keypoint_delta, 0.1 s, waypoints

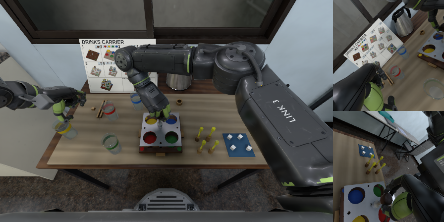R -26 409 309, 0 100 -1, 74 -1 -68, 24, tips 15 27 124, 24 66 126, 6 67 125, -10 43 56, -22 42 51. L -313 371 287, 0 100 0, -25 0 -97, 27, tips 16 -18 107, 16 -76 108, 6 -43 74, -10 -40 66, -22 -39 59. Base. Head 0 52. Camera 587, 0 78 62, 100 0 0

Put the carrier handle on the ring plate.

R503505501511499491490500509t501514496i499492498m500494498r500499500l501499501 L499500501498501495502501504t500500500i500499500m500499499r500500500l501500499 B500500500 E497498
